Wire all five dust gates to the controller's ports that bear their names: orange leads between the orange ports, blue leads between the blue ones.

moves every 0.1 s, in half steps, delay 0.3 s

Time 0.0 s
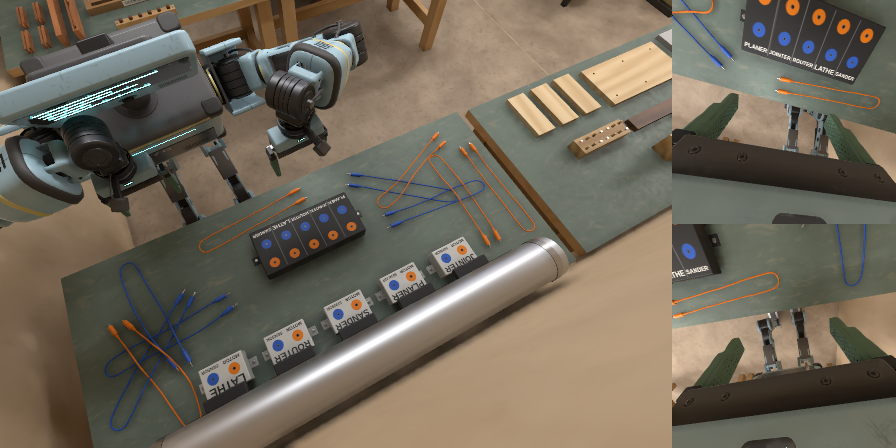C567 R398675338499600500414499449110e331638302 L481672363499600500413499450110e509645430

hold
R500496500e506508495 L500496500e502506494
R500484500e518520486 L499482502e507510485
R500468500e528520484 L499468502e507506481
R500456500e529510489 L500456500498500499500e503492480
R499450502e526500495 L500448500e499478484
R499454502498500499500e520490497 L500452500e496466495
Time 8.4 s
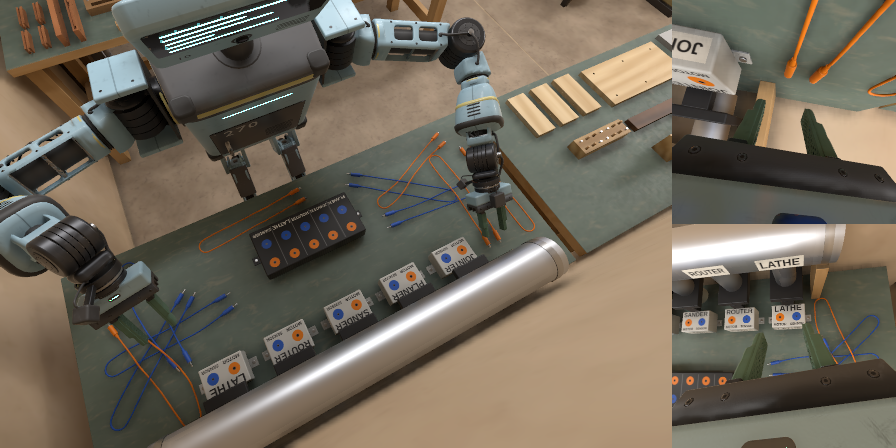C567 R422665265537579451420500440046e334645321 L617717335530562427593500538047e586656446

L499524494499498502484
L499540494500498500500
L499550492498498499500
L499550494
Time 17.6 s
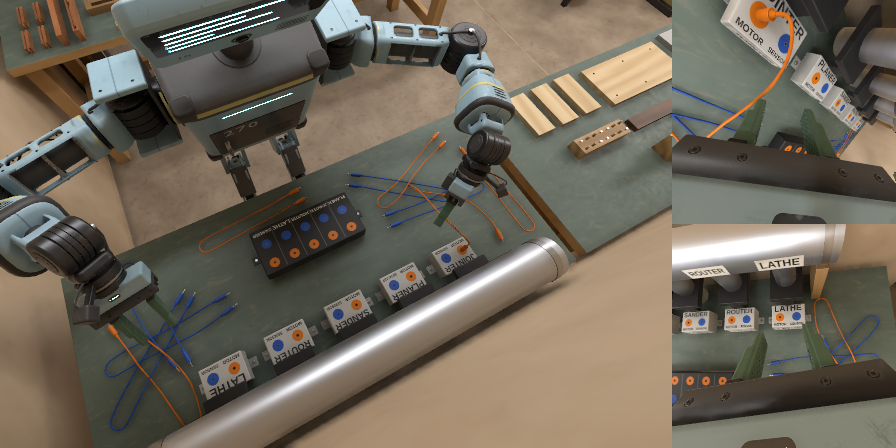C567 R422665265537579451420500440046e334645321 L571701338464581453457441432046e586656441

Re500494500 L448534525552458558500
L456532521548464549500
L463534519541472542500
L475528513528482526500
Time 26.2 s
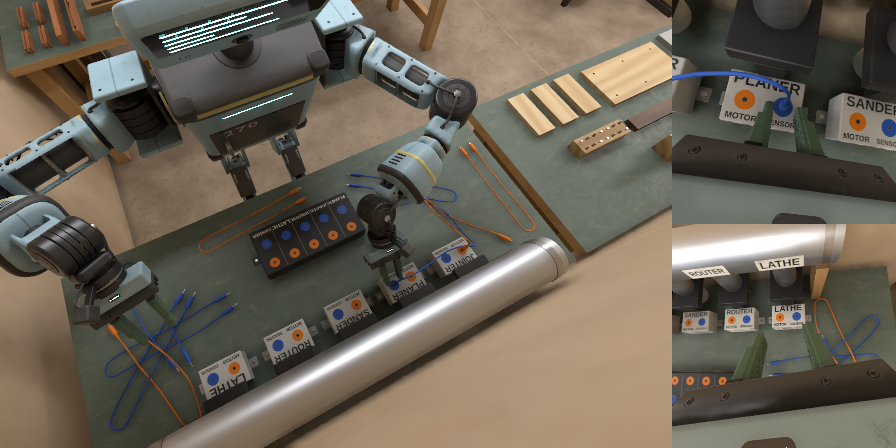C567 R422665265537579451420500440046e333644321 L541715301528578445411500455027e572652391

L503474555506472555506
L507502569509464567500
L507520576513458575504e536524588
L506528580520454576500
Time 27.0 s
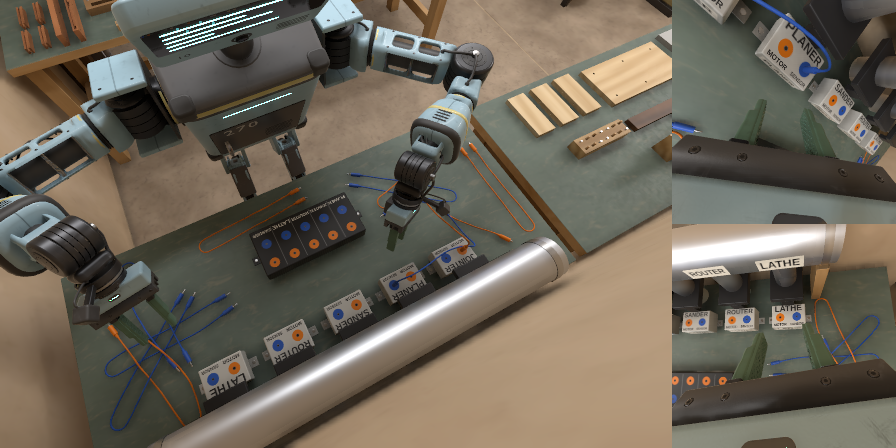C567 R422665265537579451420500440046e333644321 L542704326484589458457455422045e585652422

L509530583545460565500
L509530573543466559500
L509528560537472547500
L505524539525482530500
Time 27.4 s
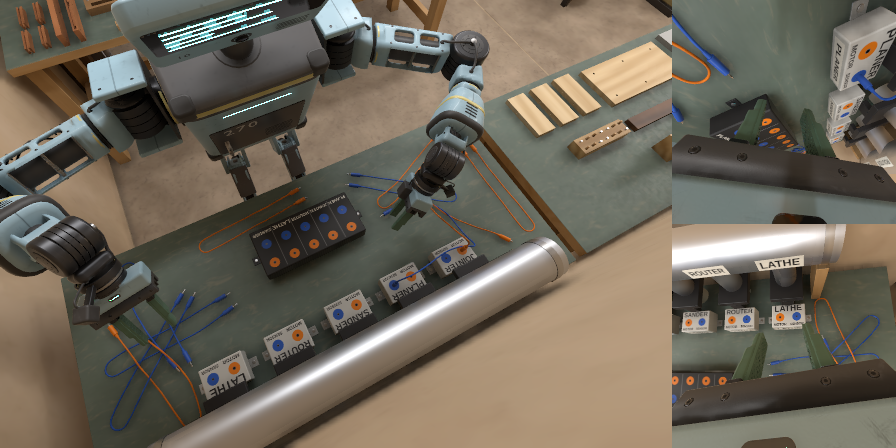C567 R422665265537579451420500440046e333644321 L543709342454583468503465406045e586656435

L503518522515492517500
hold
L500504503502500501500
hold
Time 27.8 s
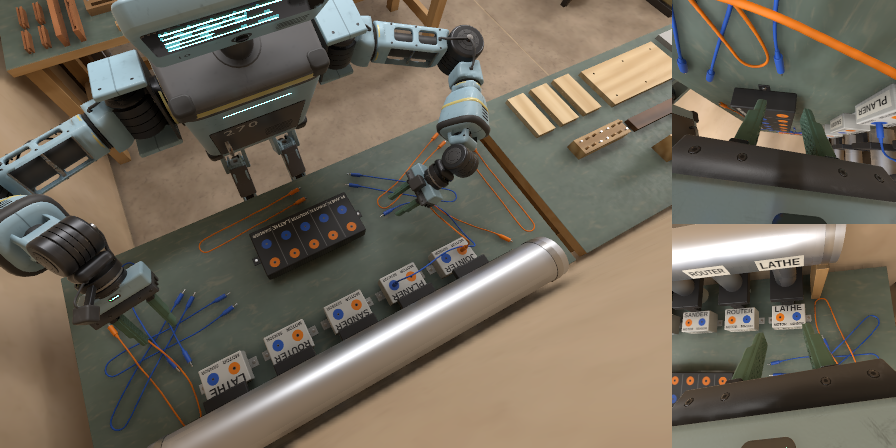C567 R422665265537579451420500440046e333644321 L545715355433570476530497405045e586659443

hold
L497506500500494500495
L494516501500488500481
L493528502500478500500
L492536504500472500493
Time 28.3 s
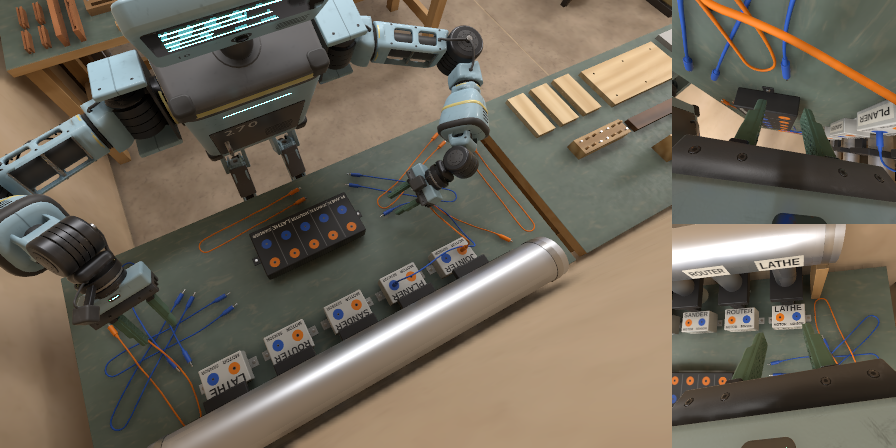C567 R422665265537579451420500440046e333644321 L545716356431568477531500405045e586660444

L492540504499474502500
L496540502497482500500
L497536500500490500500e500502500
L499530502500496500500
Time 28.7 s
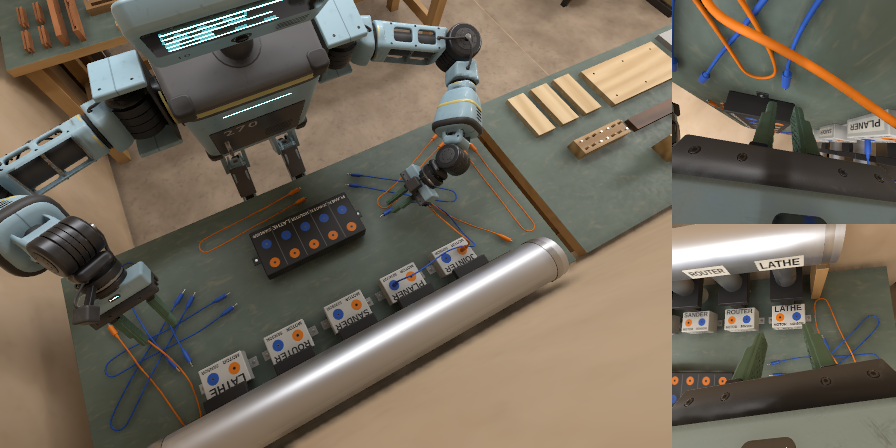C567 R422665265537579451420500440046e333644321 L544722356435568468545501411019e585660448

L500520500
L500514500
hold
hold
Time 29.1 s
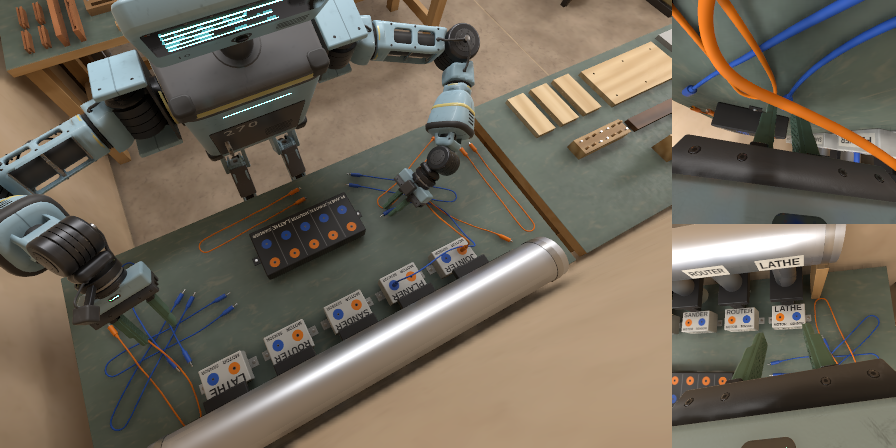C567 R422665265537579451420500440046e333644321 L543730357438568461553500415019e585662449

L500508500500500500481
hold
L501506498500500497500
L502508497
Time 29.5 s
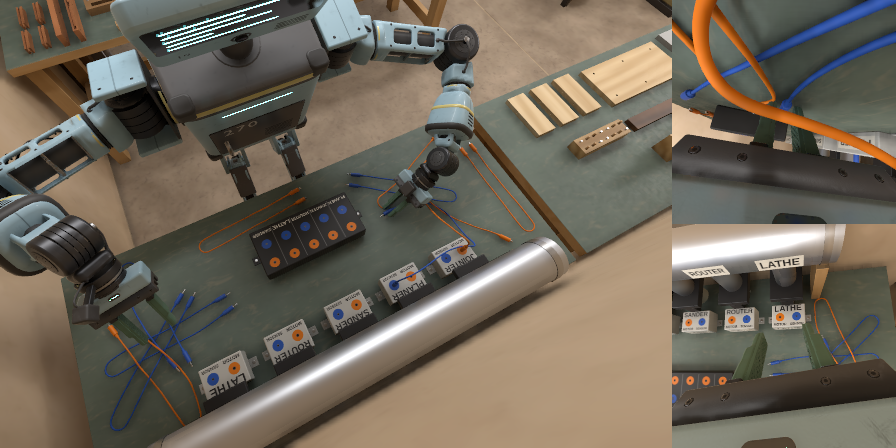C567 R422665265537579451420500440046e333644321 L543730357437567461553500415019e585662449

hold
hold
L502498497
L502486497
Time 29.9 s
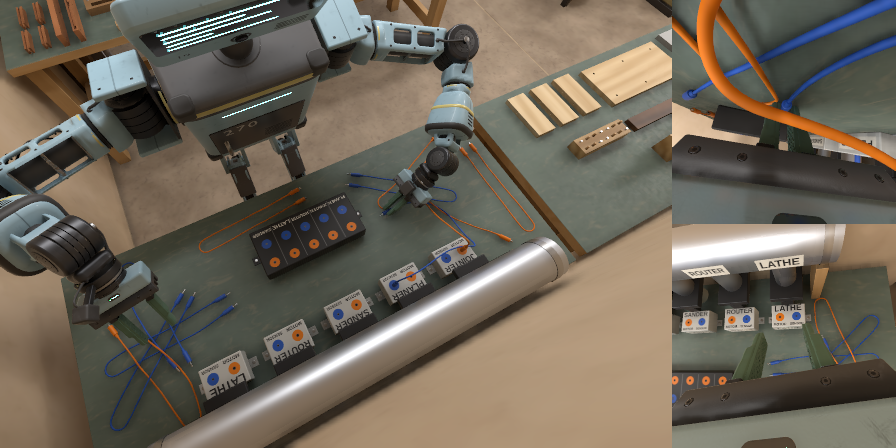C567 R422665265537579451420500440046e333644321 L543730357437567461553501415011e585662449

L501464496
L497444498500500497500
L488436499499502489500
L478440498500506477500
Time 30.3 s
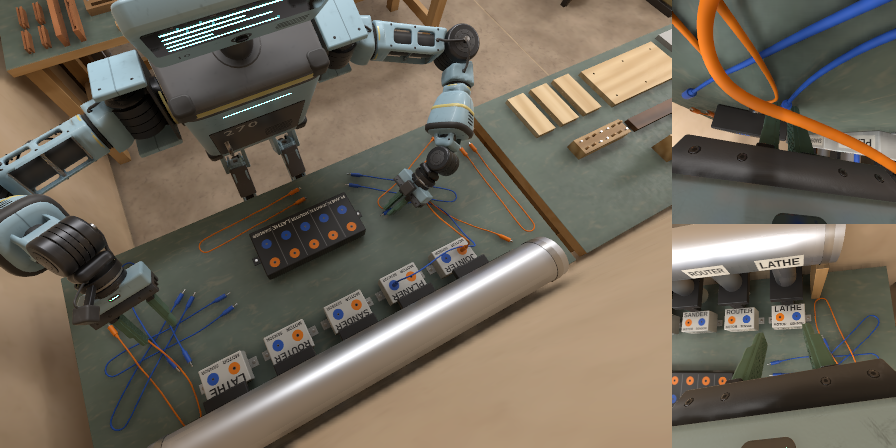C567 R422665265537579451420500440046e333644321 L543729357438568461553500415011e585662449

L464454495501510460500
L453468492500514444500
L445478493500520432500e507478419
L445484493503522424500e503474381
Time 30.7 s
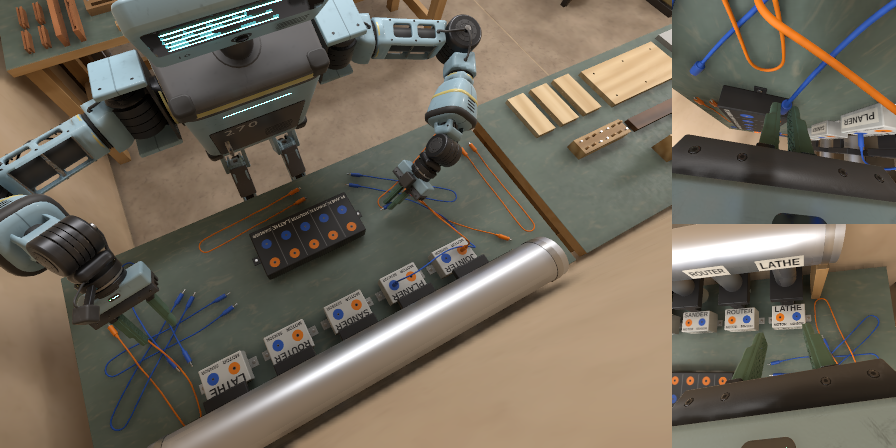C567 R422665265537579451420500440046e333644321 L541717356443573462551495414011e585657451

L448488492506522424500e487476346
L451488492510520425500e469480324
L454488495512520429500
L455488496515520431500
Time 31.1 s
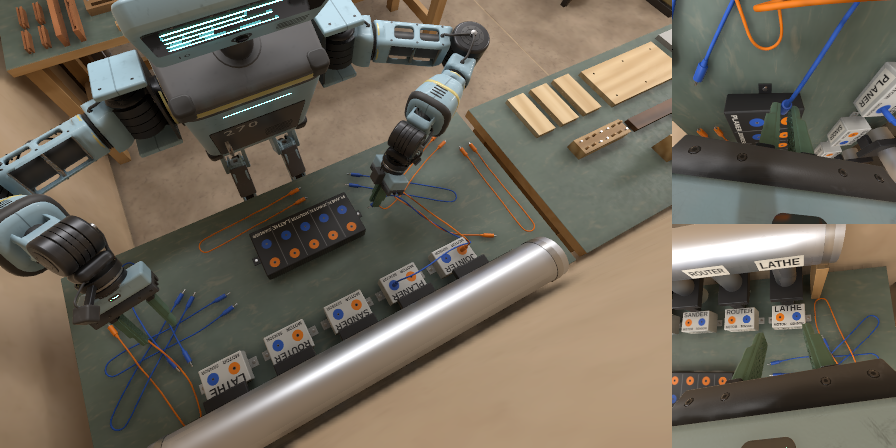C567 R422665265537579451420500440046e333644321 L529712355479593469531476408011e587653434

L454492497519520433500
L451494498522518436500e372480345
L453498499522516442500e368478373
L460506499521512453500e380472407
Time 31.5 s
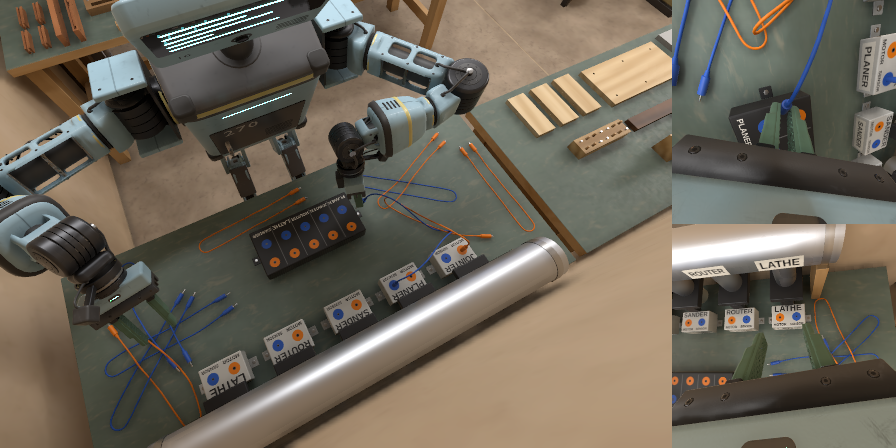C567 R422665265537579451420500440046e333644321 L519709354526594477502475403011e575648396

L472512501514508468500e408480442
L484516501508504483500
L494514501502502494500
hold
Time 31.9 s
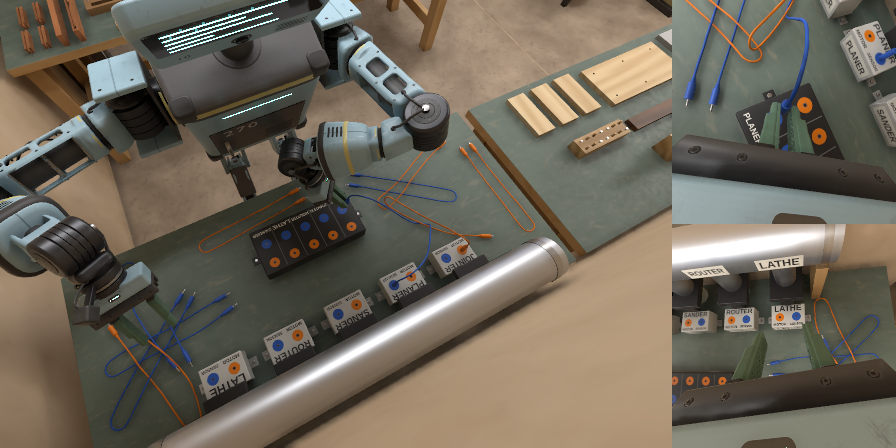C567 R422665265537579451420500440046e334644321 L509709354561578486484495401011e549643369

hold
L498500499502500501500
hold
hold
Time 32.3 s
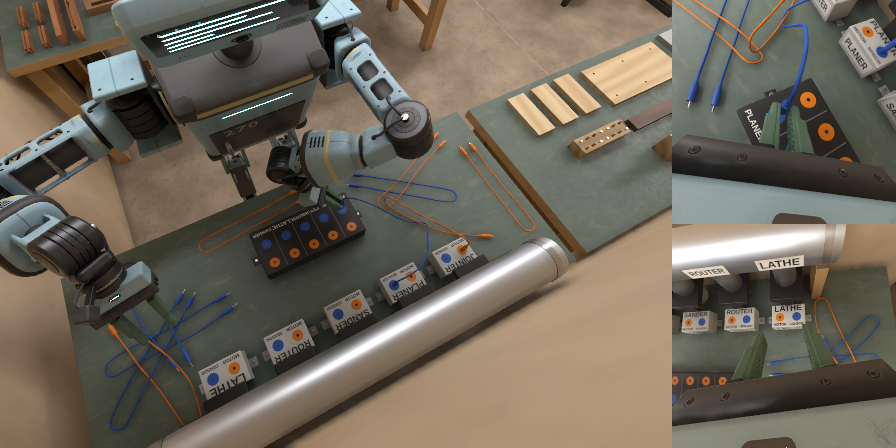C567 R422665265537579451420500440046e333644321 L507712354567573487481499402011e542643365

hold
L499506504e504516501
L499512507e509532502
L501516508e506536502
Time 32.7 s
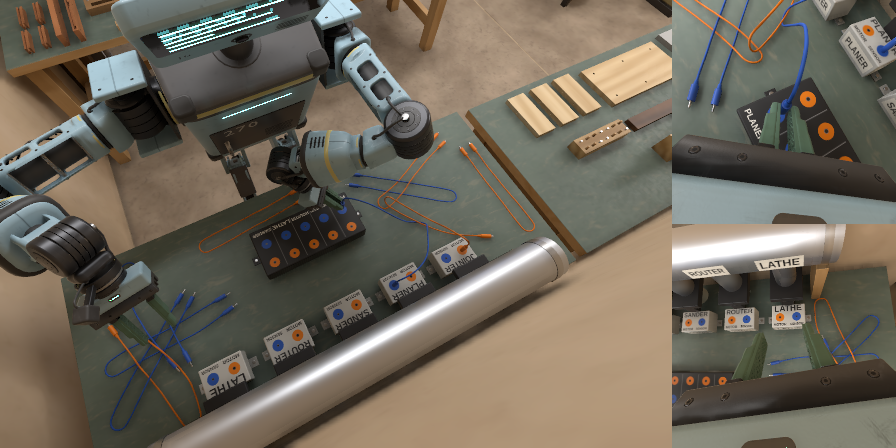C567 R422665265537579451420500440046e333644321 L507712354567573487481500402011e542643365

L502516507e506528502
L500516503e502522501
L499516502
L500512500
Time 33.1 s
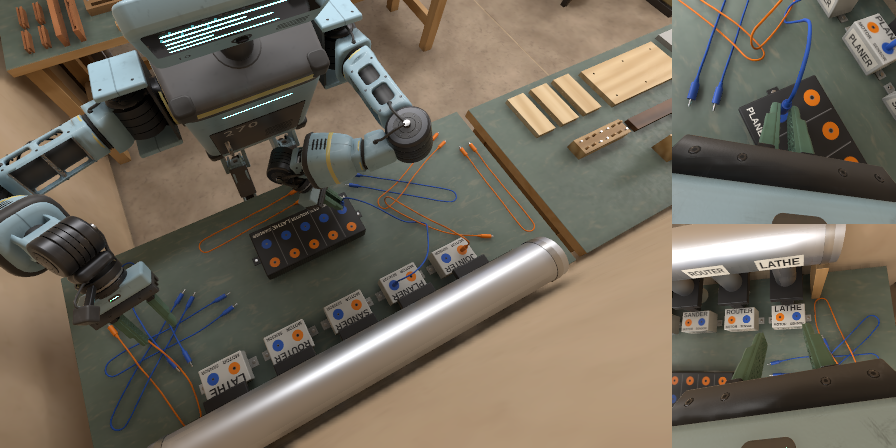C567 R422665265537579451420500440046e333644321 L507714355567573487481500402011e543649365

L499512502
hold
hold
hold
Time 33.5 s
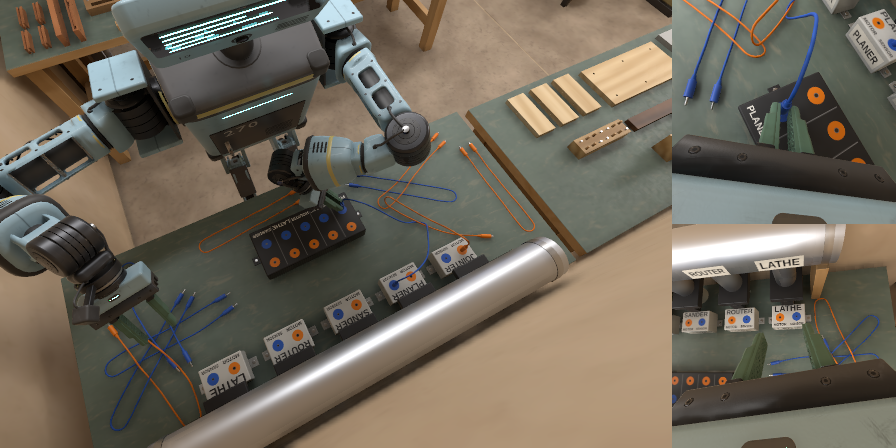C567 R422665265537579451420500440046e333644321 L507717355567573487481500402011e543652365

L499512502
L499522502e503520502
L499528502e503524502
L499528502e503520502
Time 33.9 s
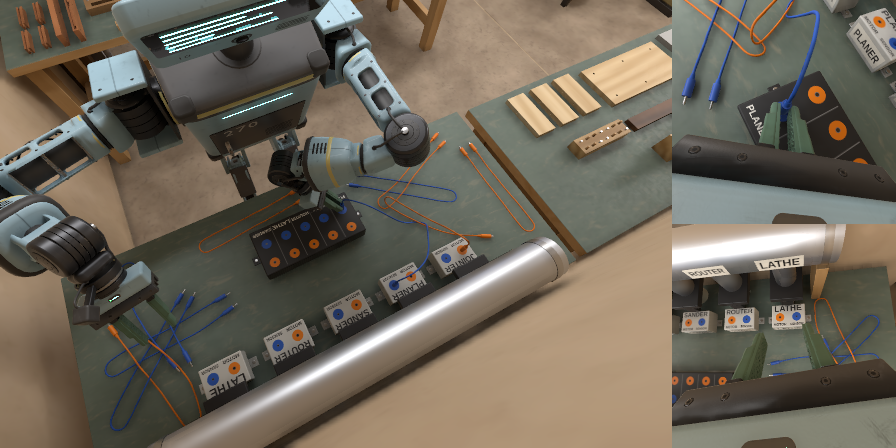C567 R422665265537579451420500440046e333644321 L507718355568573487481499402011e543652365

L499524502
L500514500
L500502500
L500492500
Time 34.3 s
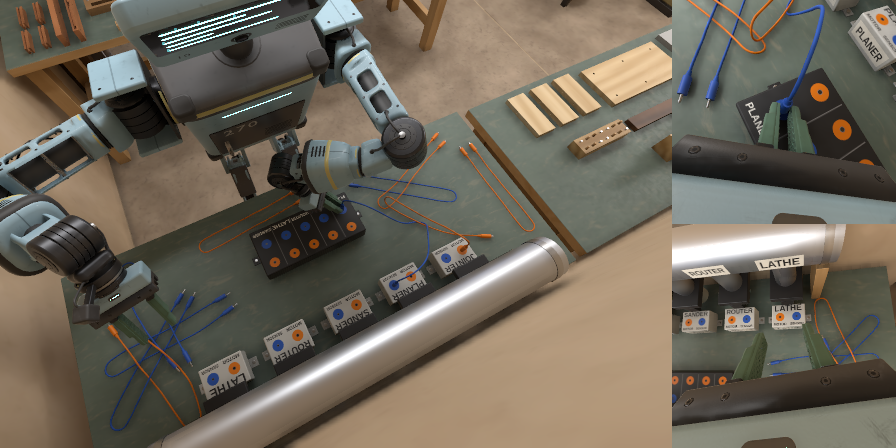C567 R422665265537579451420500440046e333644321 L507720355569571487481500402011e542655365

L500490500
hold
hold
hold
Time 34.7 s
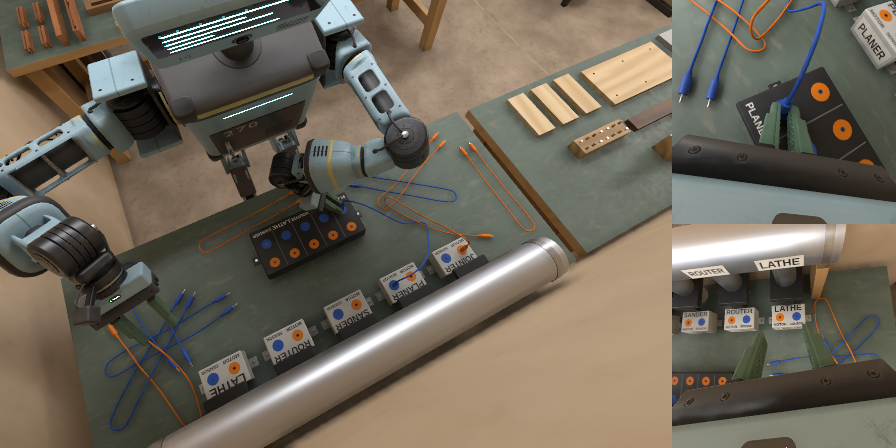C567 R422665265537579451420500440046e333644321 L507720355566574487481500402011e544655365

L500502500
L500512500
L502520501
L502524501
L502522501
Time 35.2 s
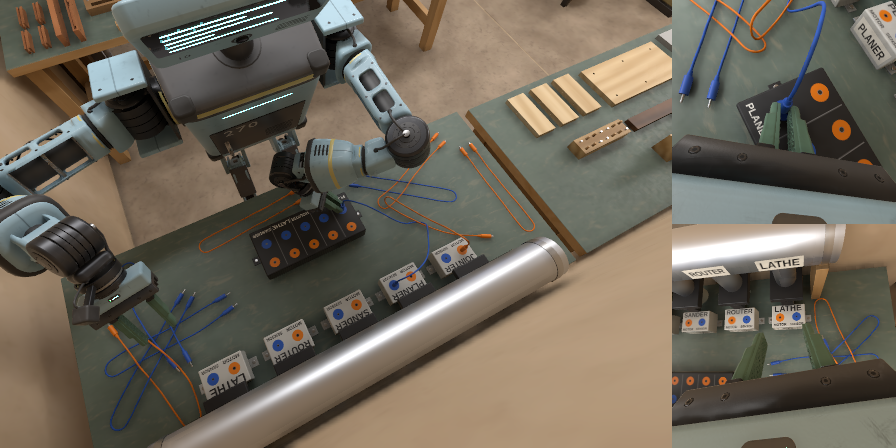C567 R422665265537579451420500440046e333644321 L507720355567574487481500402011e544655366

L502518501
L502510501
L502502501
L502500501
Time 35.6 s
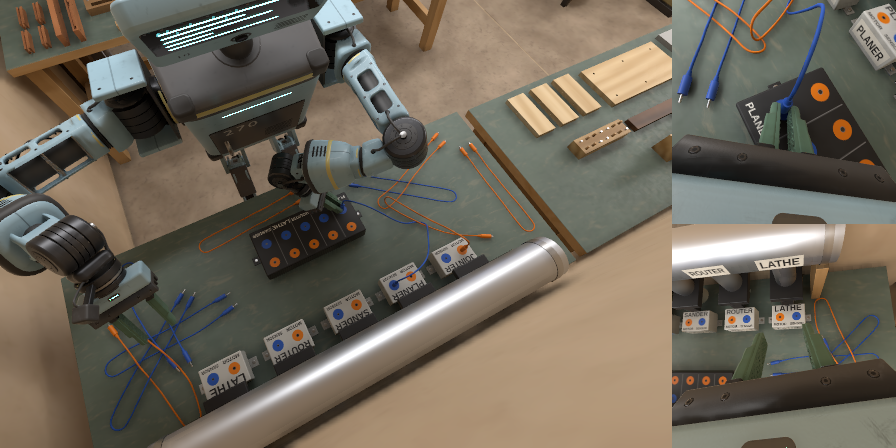C567 R422665265537579451420500440046e333644321 L507720355568572487481500402011e543656365

hold
hold
hold
L500500500500500500515
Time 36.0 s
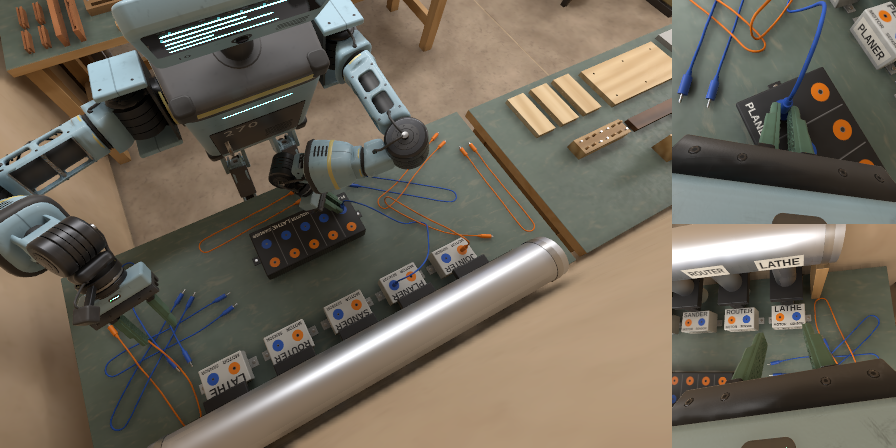C567 R422665265537579451420500440046e333644321 L507720355567573487481500402011e544656366

L500500500500500500516
hold
L499500502500502500500e497492498
L496498502500508500500e494482495
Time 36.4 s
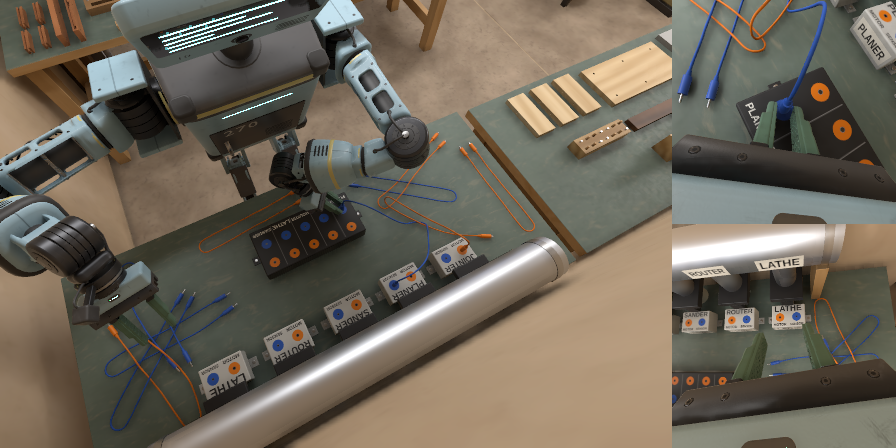C567 R422665265537579451420500440046e333644321 L507720355567573487481500402026e544656366

L492492504502516501500e492470494
L485480509502526501500e485446491
L482464514500534500500e473418489
L483442512501532498500e465388496
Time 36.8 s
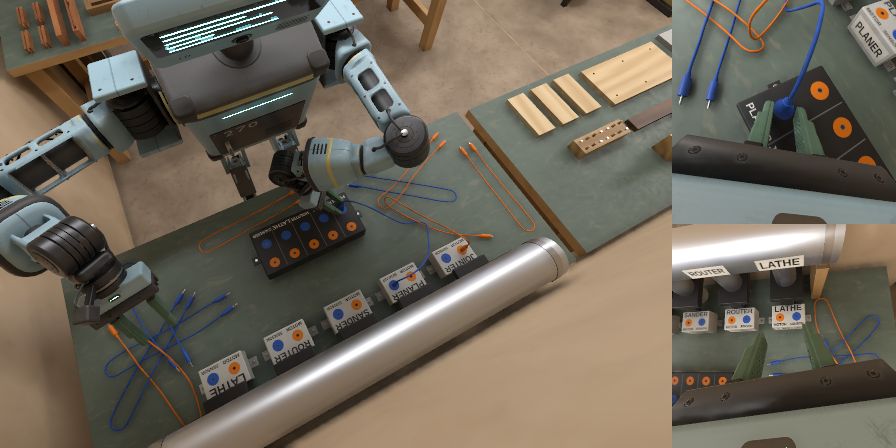C567 R422665265537579451420500440046e333644321 L506720356566573484477500403027e543654365

L491424511506524499504e473372512
L519422512515518497500e517390536
L550432514528518494505e557424557
L583456516545522491500e594454575
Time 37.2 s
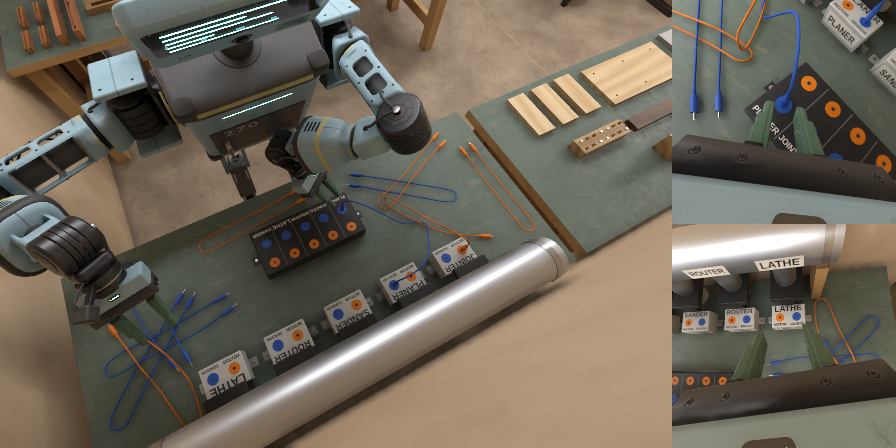C567 R422665265537579451420500440046e333644321 L503710358561573470456501410027e538637363

L607476519555528492505e607476590
L616498529562534492500e605492596
L616508539566536493504e591502595
L612518551566538496500e579512594
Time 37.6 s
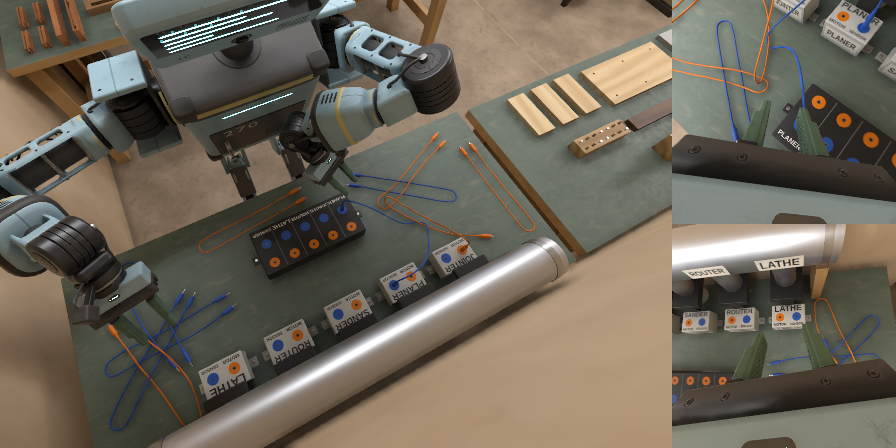C567 R422665265537579451420500440046e333644321 L516697361560577479442524422039e548619375

L608524560567538499503e569518591
L602524571567538501500e557518590
L599524579566538506500
L594524585567538509500e552540603
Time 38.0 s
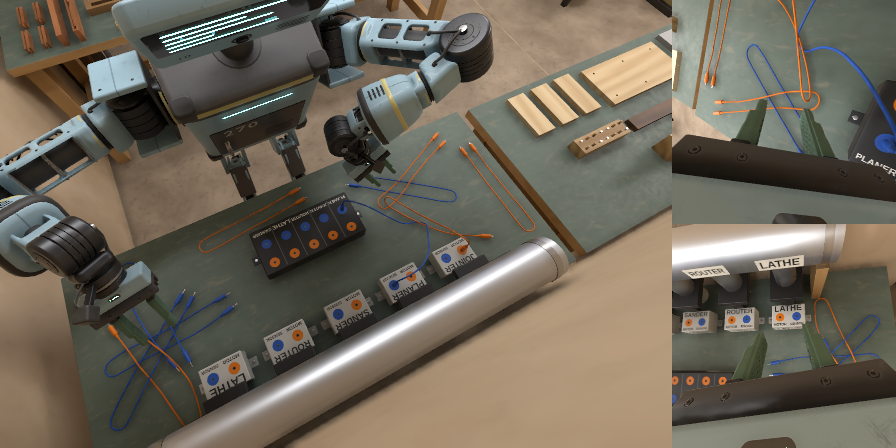C567 R422665265537579451420500440046e333644321 L541700371560580501427555460046e568619396

L590526590565538510500e543550601
L589526591565536515500e533560604
L587524590563534516500e527570612
L586526592565534520500e517580612
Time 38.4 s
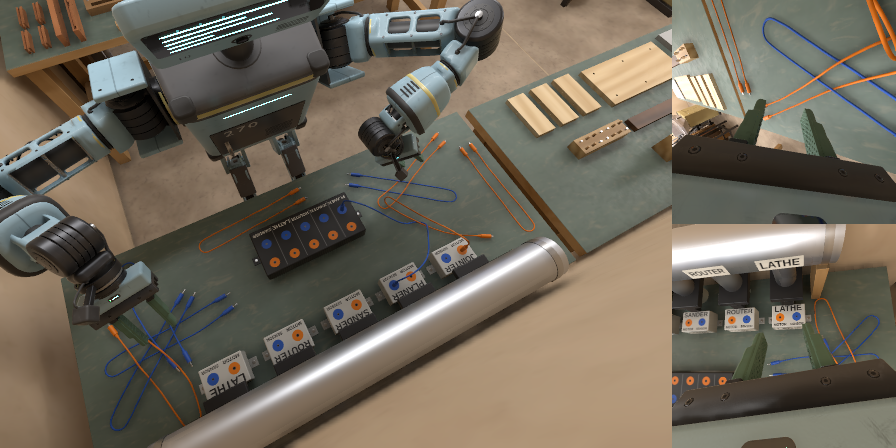C567 R422665265537579451420500440046e333644321 L564706391558577526419556517046e582628424

Re503504500 L586526589564534522500e505578605
L577524580558528520500e495558585
L564524567548522517500e494532554
L544520544531516512500e494514528
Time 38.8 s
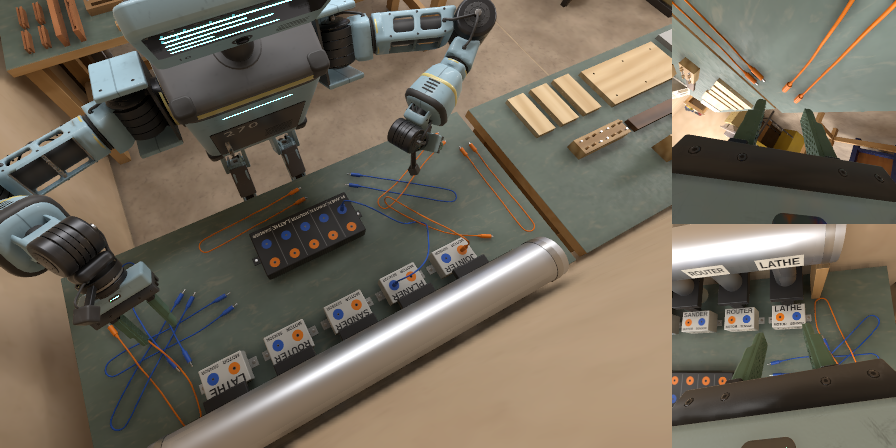C567 R422665265537579451420500440046e333644321 L581711408556571544421529553046e586640442

L526516522518510506500e497510513
L511508509509504502500e500504503
hold
hold
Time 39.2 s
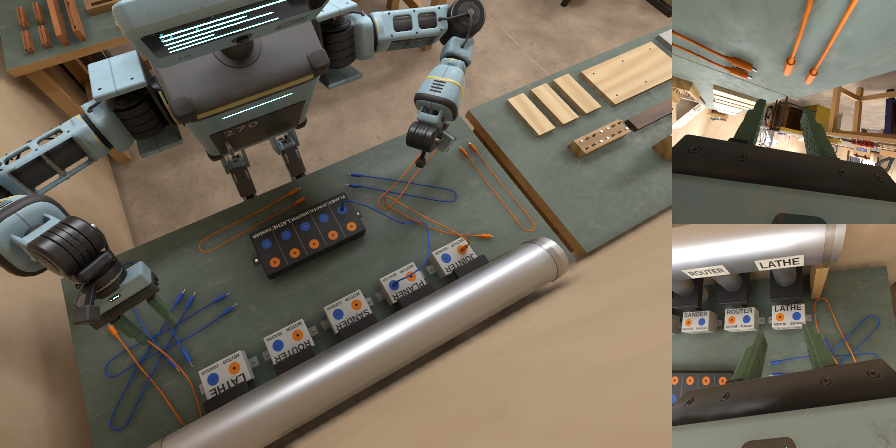C567 R422665265537579451420500440046e333644321 L592716420555563555428502569046e585648456

hold
hold
L503512500500500500495
L506524499500500500485
L507540501e501516488
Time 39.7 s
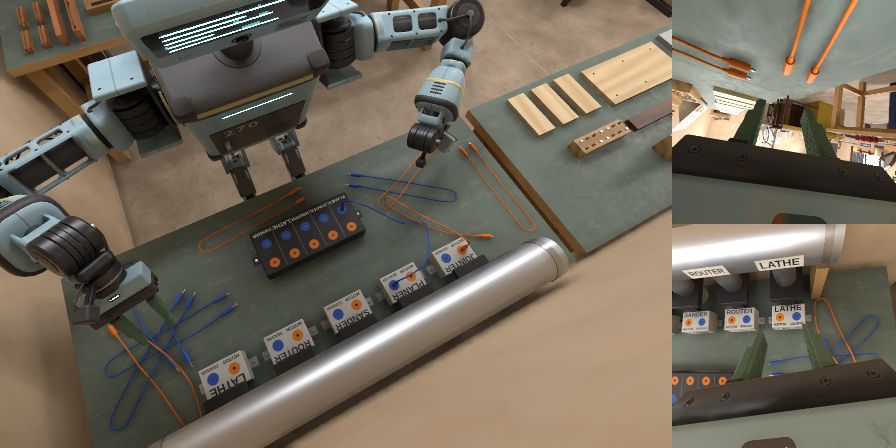C567 R422665265537579451420500440046e333644321 L593716421555562556429500570046e585649456

L509552502498498499500e501526488
L506552502498498499497
L503542500
L501528498
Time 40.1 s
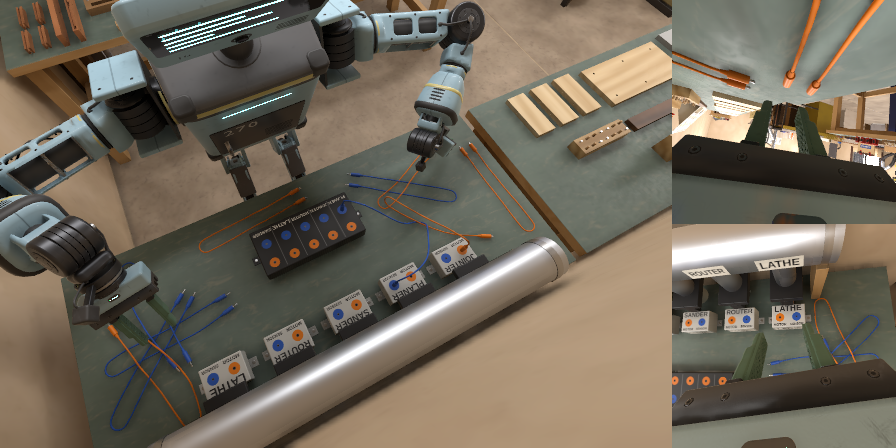C567 R422665265537579451420500440046e333644321 L594723421555561557428500570031e585651454

L500516500e500510497
L500506500e499510502
hold
hold
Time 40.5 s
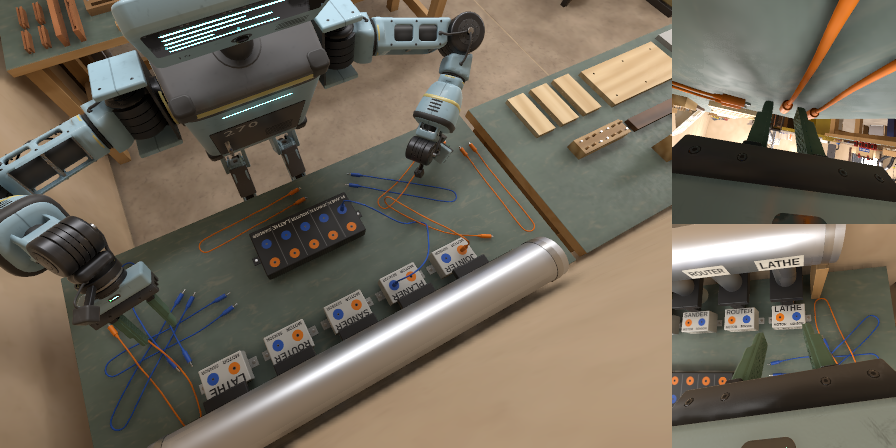C567 R422665265537579451420500440046e333644321 L595731421555561557428501569028e586654451

L502500501500500500472
hold
hold
hold
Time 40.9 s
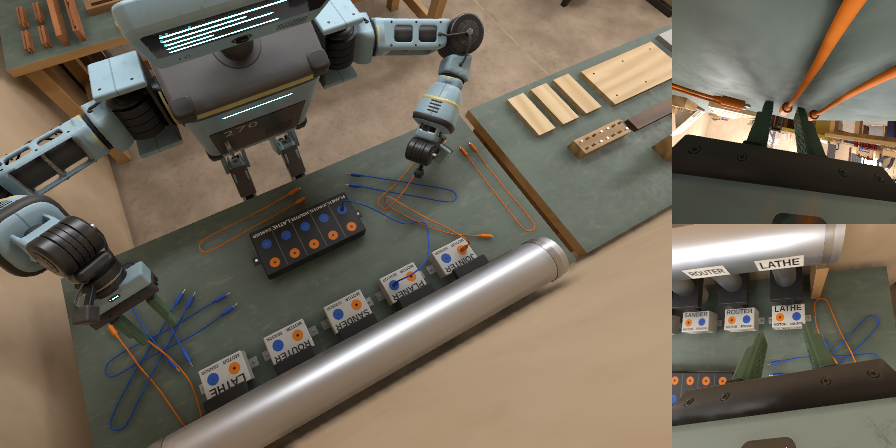C567 R422665265537579451420500440046e333644321 L595731421555561557428501569028e586655451

hold
hold
L500490500
L498478499
L498458499
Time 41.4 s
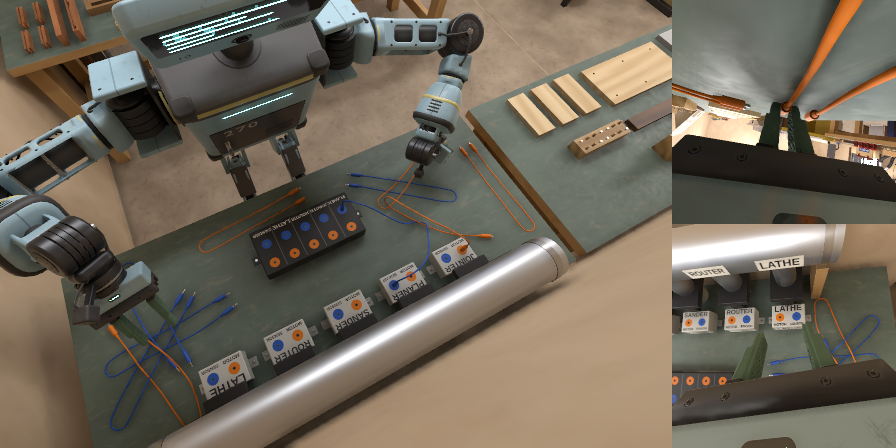C567 R422665265537579451420500440046e333644321 L595731421555561557428501569011e586655451

L495442496499500502500
L484436485494500508500
L469436468488500516500
L448446447479500524500e501476498
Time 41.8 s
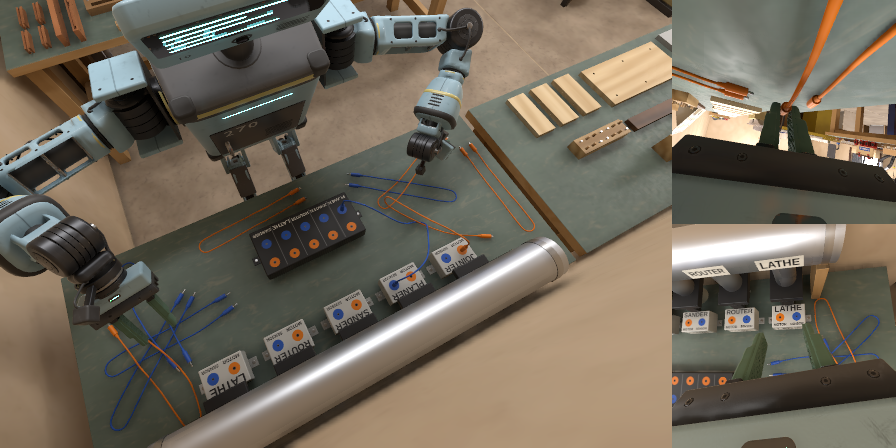C567 R422665265537579451420500440046e333644321 L595725421555562556428501569011e585654454

L428458429473500532500e505474484
L414466416466500537500e505476474
L405472407463502542500e505478471
L401474403461502543500e504476465
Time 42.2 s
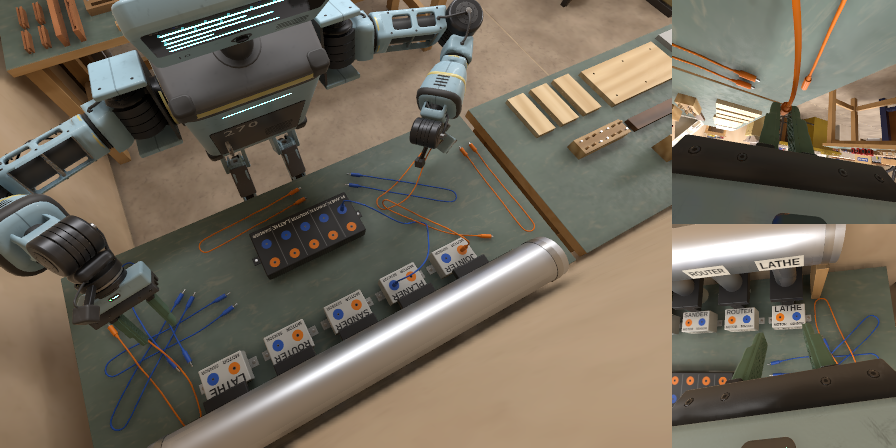C567 R422665265537579451420500440046e333644321 L586712412546575548428499570011e585650457

L399476402463500542500
L400474400463500542500
L399474399461502541500
L399476399461502541500
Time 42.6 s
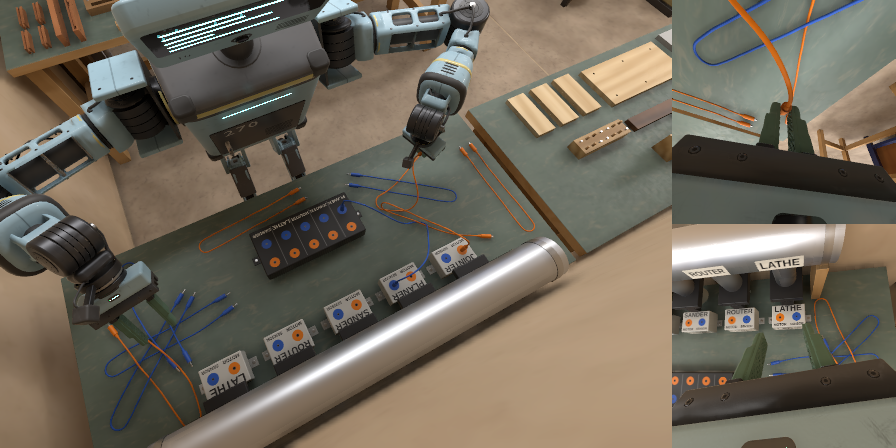C567 R422665265537579451420500440046e333644321 L566705392520595524430497571011e586645451

L397476401460502542500e501490466
L399476399460502542500e499492462
L399476399460500542500e499504459
L404488405462500539500e499514456
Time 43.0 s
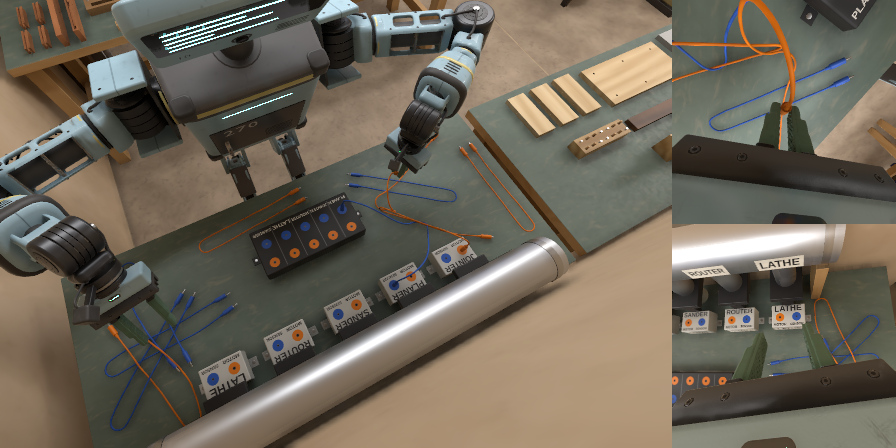C567 R422665265537579451420500440046e333644321 L544700371492600496432497573011e586642442

L416502415465502536500e497520458
L435528437471502528500
L456552459480500520500
L477560477
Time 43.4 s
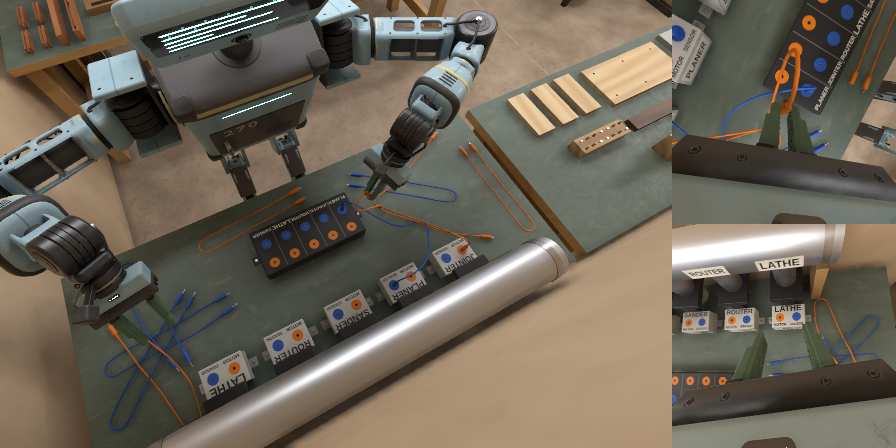C567 R422664265537579450420500440046e333644321 L523695351464588470433499575011e586642433

L492566491496500505500
L498554499
L500536500
L500518500
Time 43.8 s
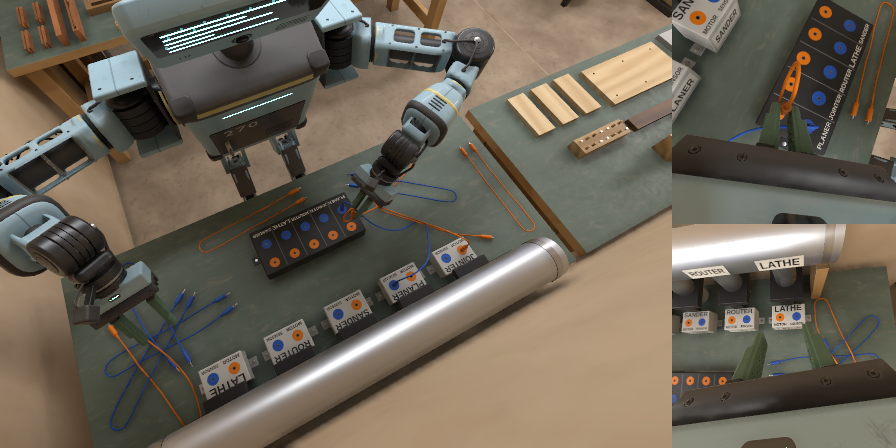C567 R422665265537579451420500440046e333644321 L515706343454579460434500575011e586649427

hold
hold
hold
L501506498
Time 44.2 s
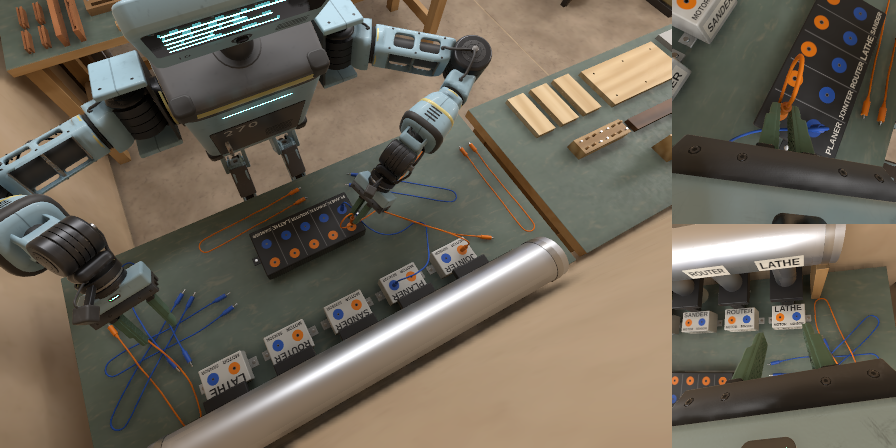C567 R422665265537579451420500440046e333644321 L515713342453579459434500575011e586653426

L501510496
L501514496500498497500
L500516497
L498516499e499502494
L500516500e498500493
